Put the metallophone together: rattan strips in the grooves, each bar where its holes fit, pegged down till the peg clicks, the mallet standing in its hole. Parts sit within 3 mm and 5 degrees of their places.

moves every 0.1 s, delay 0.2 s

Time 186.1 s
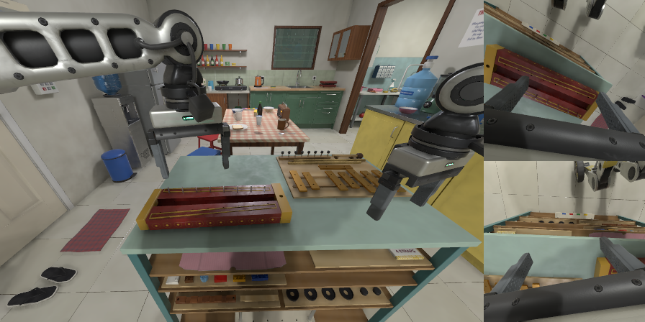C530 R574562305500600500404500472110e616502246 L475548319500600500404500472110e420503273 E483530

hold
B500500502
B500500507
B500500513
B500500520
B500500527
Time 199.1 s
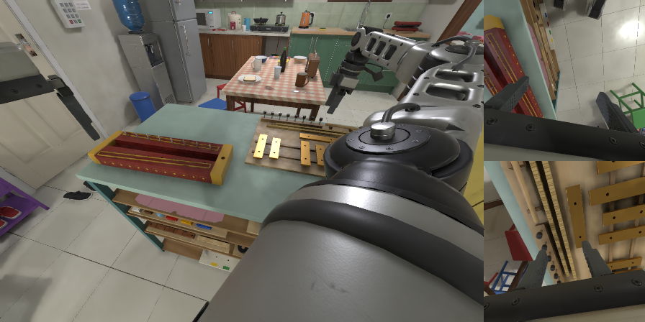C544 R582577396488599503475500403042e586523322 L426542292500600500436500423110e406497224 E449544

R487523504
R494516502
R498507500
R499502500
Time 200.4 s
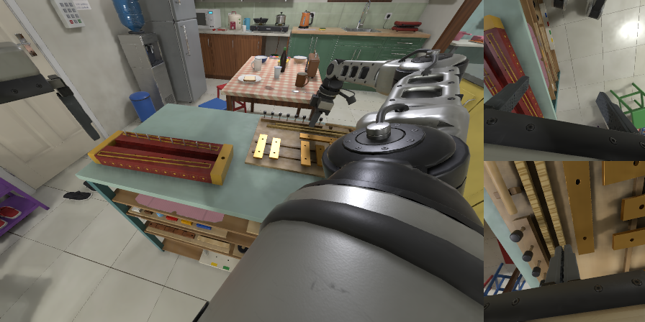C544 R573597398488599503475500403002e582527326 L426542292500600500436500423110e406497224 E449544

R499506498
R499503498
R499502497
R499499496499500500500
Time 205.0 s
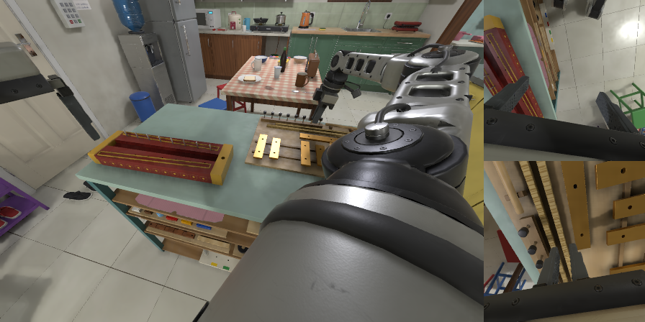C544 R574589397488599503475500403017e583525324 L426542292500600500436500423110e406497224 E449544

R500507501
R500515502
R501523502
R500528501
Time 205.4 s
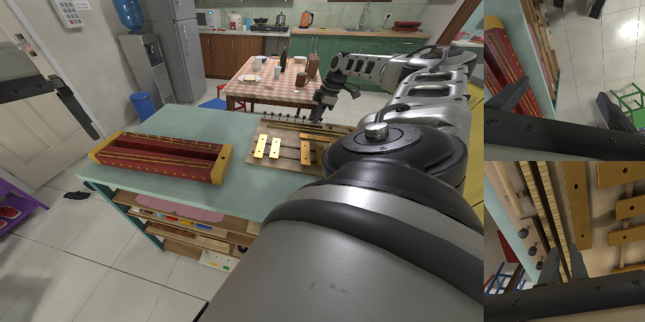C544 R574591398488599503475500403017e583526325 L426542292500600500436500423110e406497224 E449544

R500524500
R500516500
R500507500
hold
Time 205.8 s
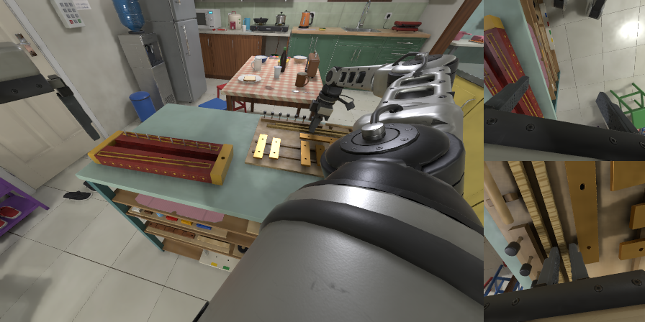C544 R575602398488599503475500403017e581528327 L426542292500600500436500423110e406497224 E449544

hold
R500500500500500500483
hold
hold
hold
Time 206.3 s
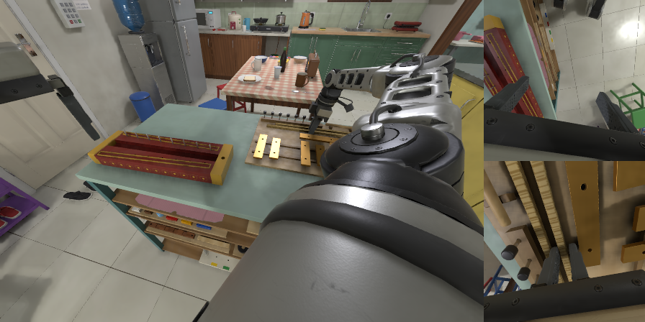C544 R574603398488599503475500403011e580528327 L426542292500600500436500423110e406497224 E449544

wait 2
R500492500
R498483500
R490478498
R478478496501500500500
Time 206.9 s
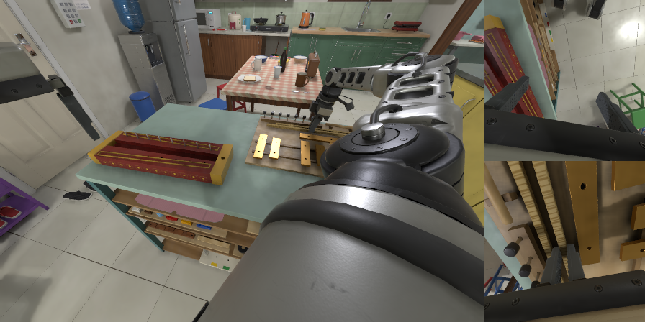C544 R574600398488599503475500403011e581528327 L426542292500600500436500423110e406497224 E449544

R465483494
R454490491501500500500
R449494490501500500500
R448495490501500500500
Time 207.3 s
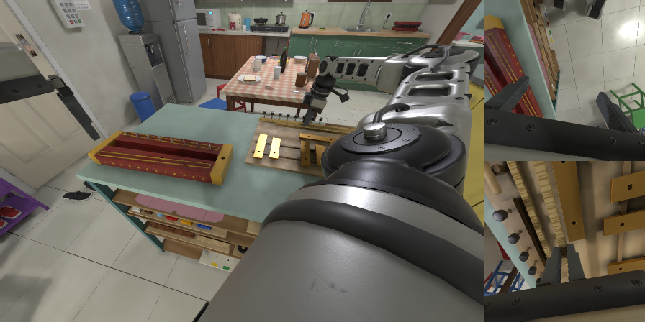C544 R562592396489599504475501403011e583525324 L426541292500600500436500423110e406497224 E449544

R447495491501500500500
R448495491501500500500
R448495491501500500500
R448494490501500500500
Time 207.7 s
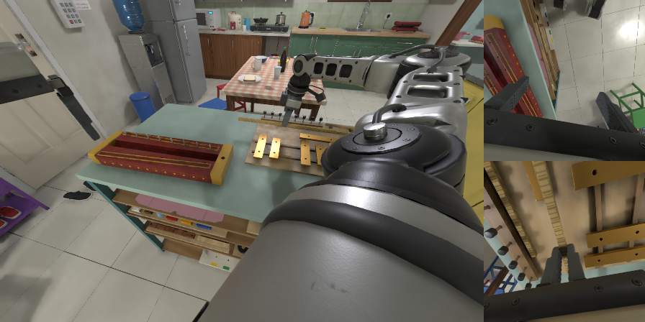C544 R539590392489599506474503403011e582526326 L426542292500600500436500423110e406497224 E449544

R448494490502500500500
R448495491
R448495491501499500500
R448494491501499500500e470511517
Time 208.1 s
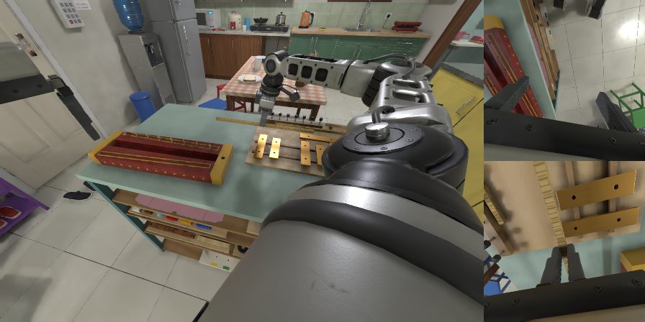C544 R516587388490599509474506404011e575531332 L426542292500600500436500423110e406497224 E449544

R448494490501500500500e467507516
R448494490502500500500e465509514
R449495491502500500500e461510513
R449495491e459507511
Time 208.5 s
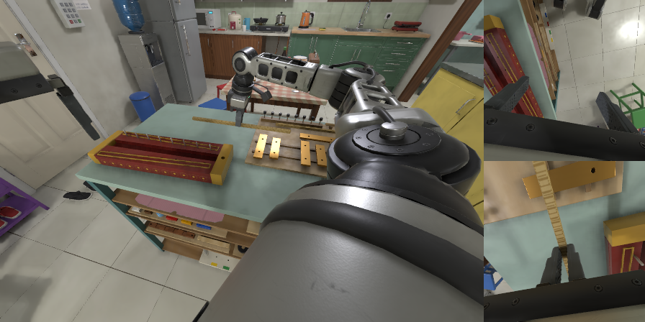C544 R493585384490599510475508404011e561536339 L426541292500600500436500423110e406497224 E449544

R448495491501500500500e456504509
R448495490502500500500
R448494490502500500500
R449494491502500500500
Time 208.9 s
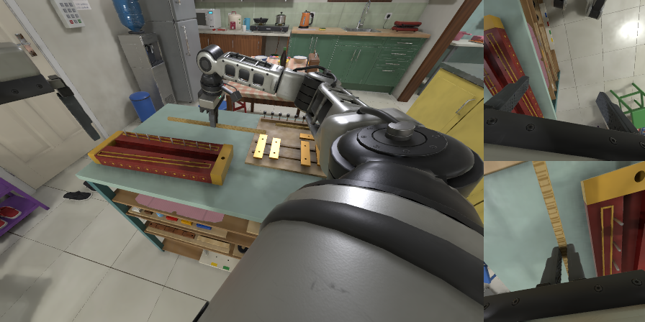C544 R470583380491599512475509404011e543539344 L426542292500600500436500423110e406497224 E449544

R449494491
R448495491502500500500
R451498491
R456503491502500500500
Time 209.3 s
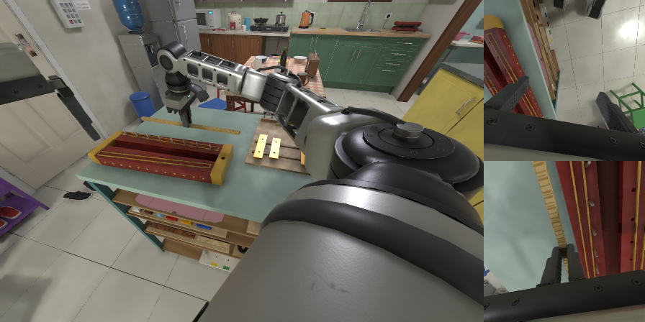C544 R447580376491599514475512404011e521540344 L426542292500600500436500423110e406497224 E449544

R470508495
R485512498
R496509499
hold
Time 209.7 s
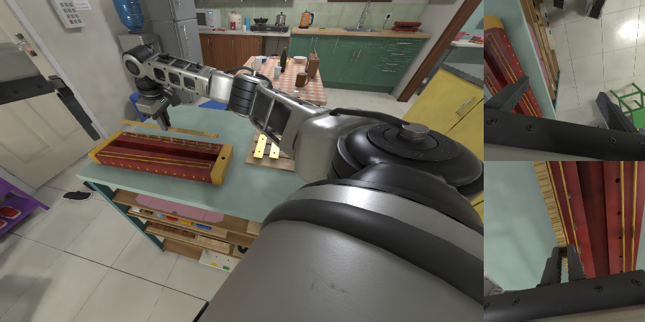C544 R430582373492598516474514404011e503539339 L426542292500600500436500423110e406497224 E449544

R500500500
hold
R500501500
R500506499
R499511498500499499500
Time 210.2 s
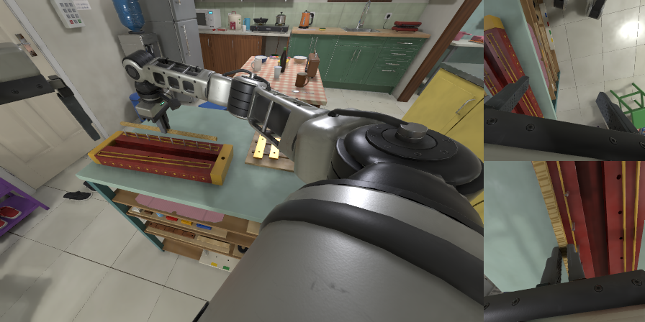C544 R430584372491598516474514404011e502540339 L426542292500600500436500423110e406497224 E449544

R499516498
R499518499500500500500
R500514499
R500507499
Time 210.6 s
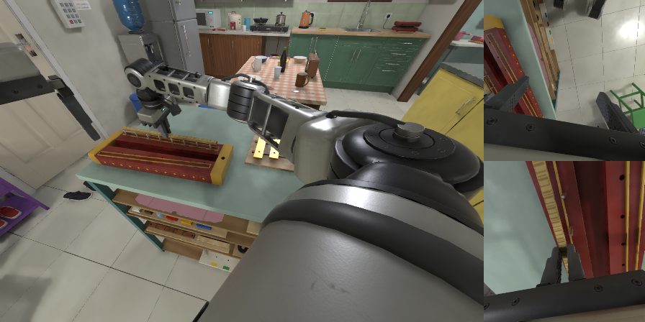C544 R429590372492598516475514404011e501542338 L426542292500600500436500423110e406497224 E449544

R500504499
R500503498
hold
hold
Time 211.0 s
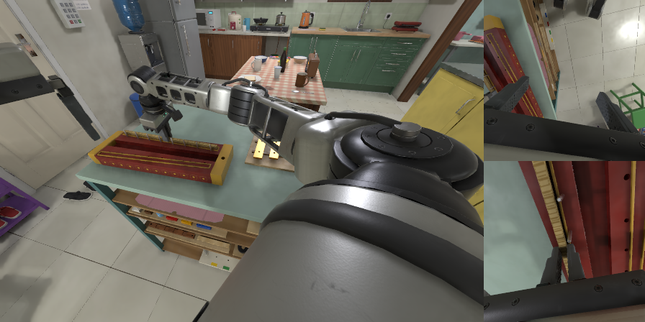C544 R429592371492598517475514404011e501544338 L426542292500600500436500423110e406497224 E449544

hold
R500500500500500500510
hold
hold
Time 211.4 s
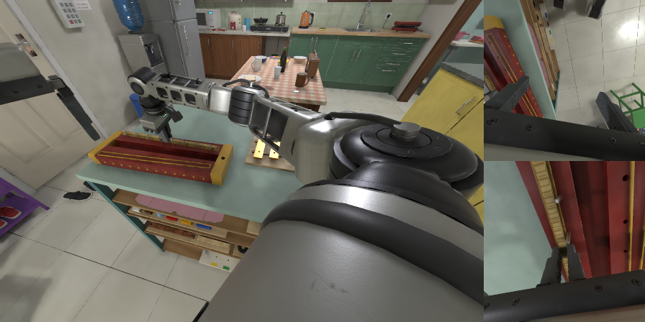C544 R429593371492598516475514404012e502544338 L426542292500600500436500423110e406497224 E449544

hold
R500496500
R500488500e500491502
R502479501
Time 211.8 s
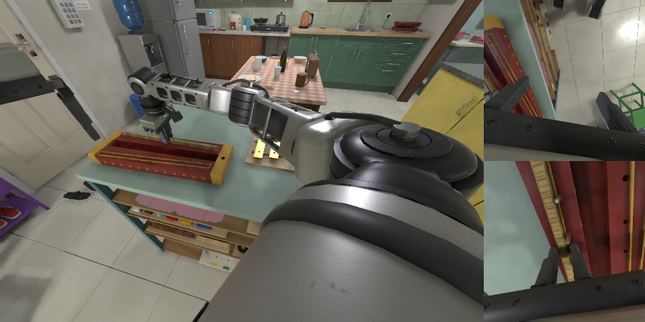C544 R429593371492598516475514404021e502544338 L426542292500600500436500423110e406497224 E449544

R508472502
R519475503499500499500
R534485506
R545495508498500498503
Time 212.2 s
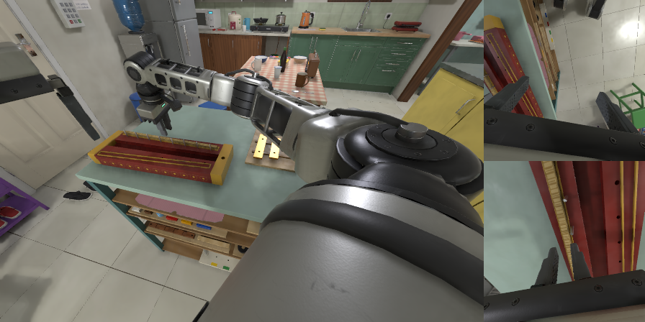C544 R432583371492598516475514404021e503540340 L426542292500600500436500423110e406497224 E449544

R550500509497500498500
R551501509498500498500
R552502509498501498500
R552502510498501498500
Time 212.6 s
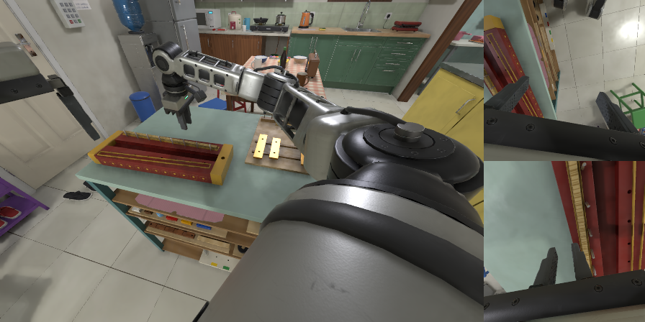C544 R452581375494599514475512404024e520540344 L426542292500600500436500423110e406497224 E449544

R552502510498500498500
R552502509498500497500e541494496
R551501509498500497500e539491494
R551501509497500498500
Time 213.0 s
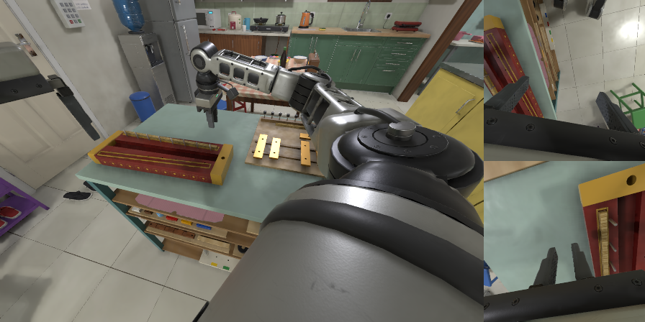C544 R475581379497599512475510404024e540540345 L426542292500600500436500423110e406497224 E449544

R552501509497501498500
R552501510498500498500
R552501510498500498500
R552501509498501498500
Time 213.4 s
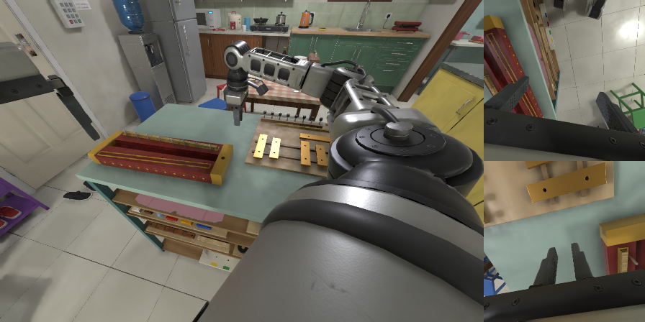C544 R498582383500600508475508404024e557536341 L426542292500600500436500423110e406497224 E449544

R551501509498500498500
R551502510498500498500
R552502509499500498500
R552501509499500497500
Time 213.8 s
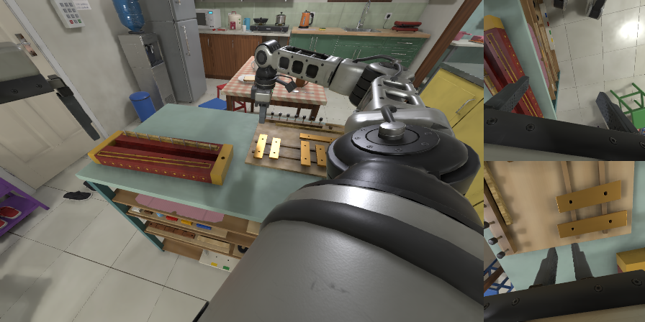C544 R521582387503600505475506403024e570532335 L426542292500600500436500423110e406497224 E449544

R552501509498500498500
R552501510498501498500
R552501510498501498500
R551501509498500498500
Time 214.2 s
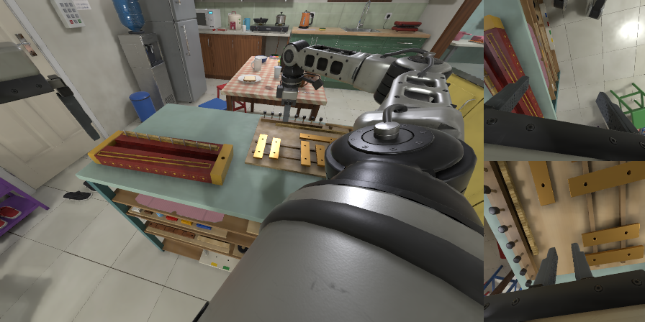C544 R545583391506600502475504403024e578529329 L426542292500600500436500423110e406497224 E449544

R551501509499500498500
R551501509499500498500
R552501509498500497500
R550503509498500497500
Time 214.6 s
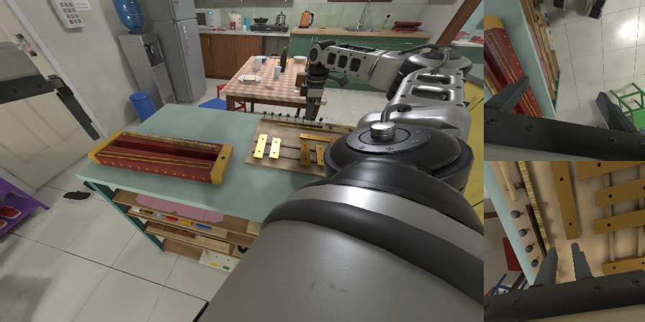C544 R568583395508600500475502403024e582526326 L426541292500600500436500423110e406497224 E449544

R546507509499500498500
R536511507499500498500
R521514504
R508512502
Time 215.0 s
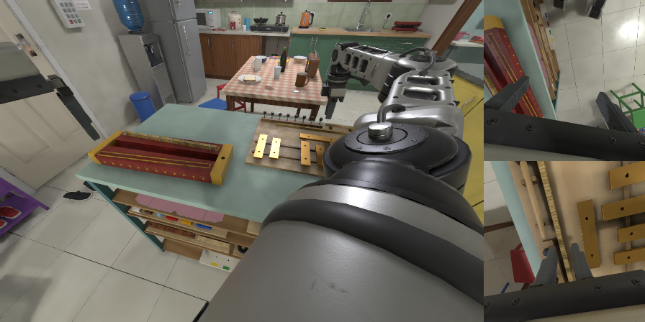C544 R589585399511599497474500403024e579528328 L426541292500600500436500423110e406497224 E449544

R502505501
hold
hold
hold
hold
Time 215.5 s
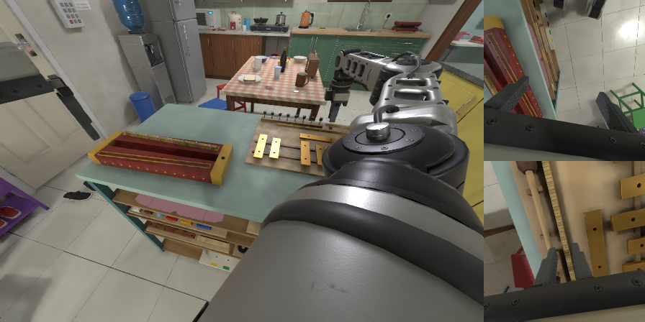C544 R593589400512599497475500403024e577530330 L426542292500600500436500423110e406497224 E449544

R499501501
hold
R499500500
hold
hold
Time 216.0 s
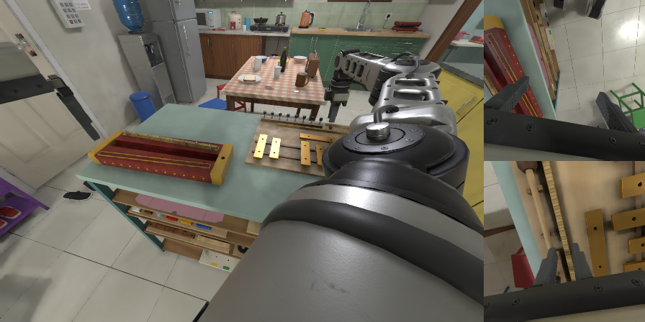C544 R593589400512599497475500403024e577530330 L426542292500600500436500423110e406497224 E449544

R500507500
R501515500
R500523500
R500528500
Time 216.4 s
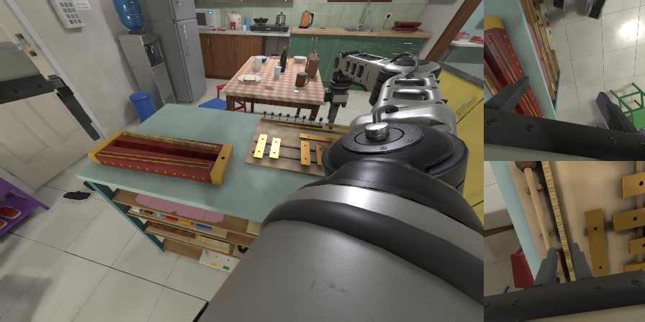C544 R593591400512599497475500403024e577530330 L426542292500600500436500423110e406497224 E449544

R500524500
R500515500
R500507500
R500502500
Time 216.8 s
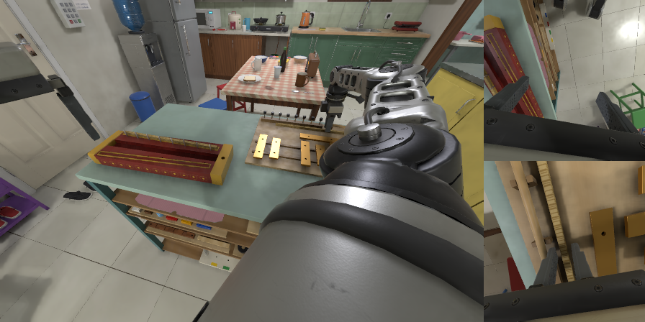C544 R593602400512599497475500403024e575533331 L426542292500600500436500423110e406497224 E449544

hold
R500500500500500500476
hold
hold
hold
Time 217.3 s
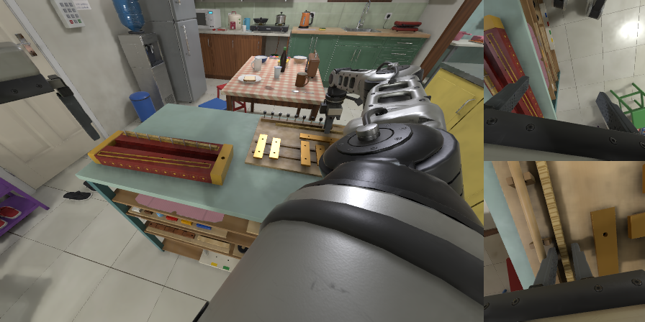C544 R593603400512599497475500403017e574533332 L426542292500600500436500423110e406497224 E449544

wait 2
R500492500
R498483500
R489477496
R479477493501499500500
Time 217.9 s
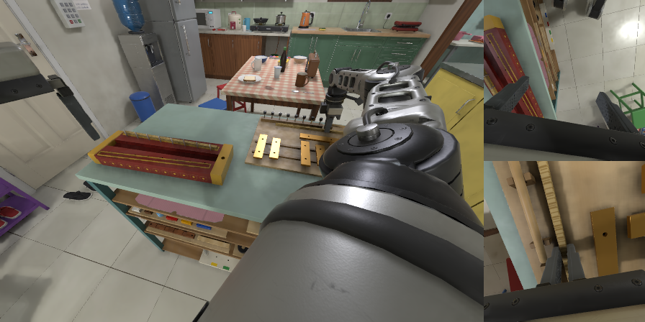C544 R593602400512599497475500403011e575533331 L426542292500600500436500423110e406497224 E449544

R466484488
R455492484e514493487
R450495483501499500500
R449494483
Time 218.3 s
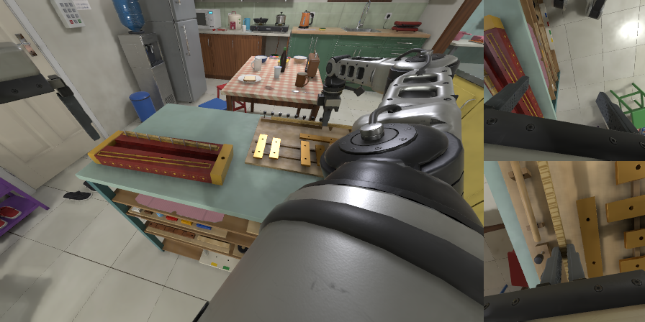C544 R583593397512599498476501403011e581527327 L426541292500600500436500423110e406497224 E449544

R450495482
R450495483501499500500
R449495483
R449495482
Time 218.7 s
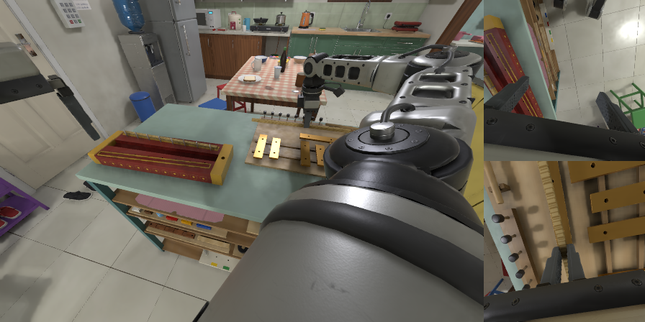C544 R561590389513599500476503403011e584526324 L426542292500600500436500423110e406497224 E449544

R449495483501499500500
R450495483
R450495483
R450495483501499500500
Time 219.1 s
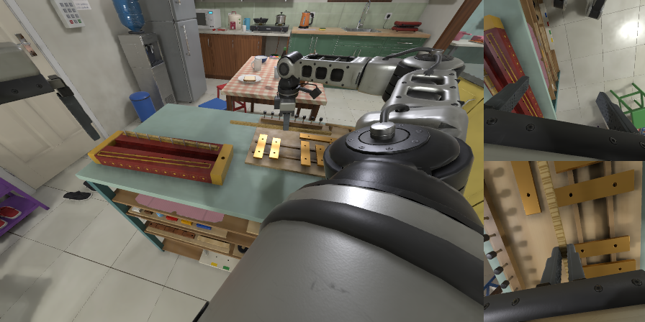C544 R539588381514599502478505403011e580528327 L426542292500600500436500423110e406497224 E449544

R450494483
R450494483501499500500
R450495483501499500500
R450495483501499500500
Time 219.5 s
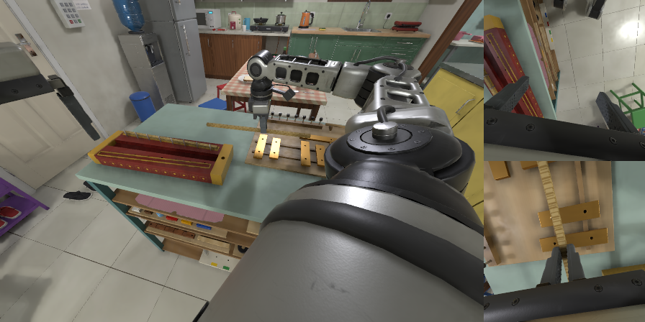C544 R516585374514599504479507403011e570533334 L426542292500600500436500423110e406497224 E449544

R450494483501499501500e462508514
R450495483501499500500e460506512
R450495483501499500500e456506510
R450495482501499500500e455505507
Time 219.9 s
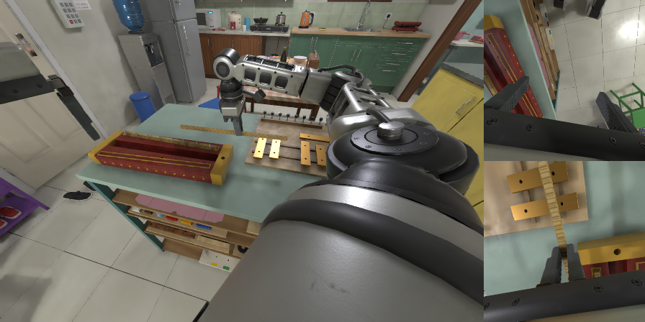C544 R494583366514599506480508402011e555538341 L426542292500600500436500423110e406497224 E449544

R450495482502499500500e454496505
R449495483e454485503
R449494483501499500500e454483499
R450494483501499500500e453488495
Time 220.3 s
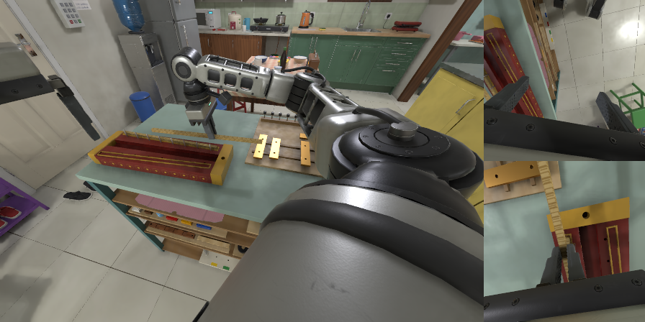C544 R472581358514599508482510402011e534539345 L426542292500600500436500423110e406497224 E449544

R451495483502499501500e452491492
R451496483
R454500484501499500500
R460508486501499500500
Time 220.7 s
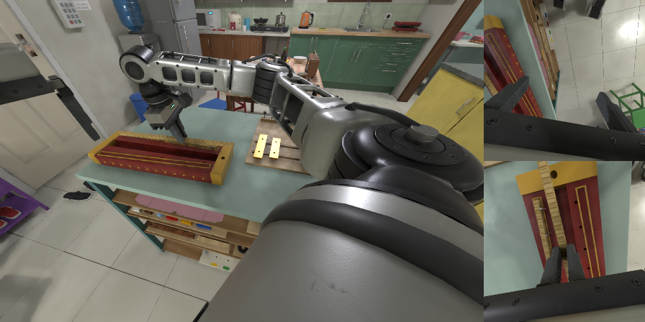C544 R449578351515598510483512402011e513532343 L426541292500600500436500423110e406497224 E449544

R474515491
R488516496
R497510499
R500503500
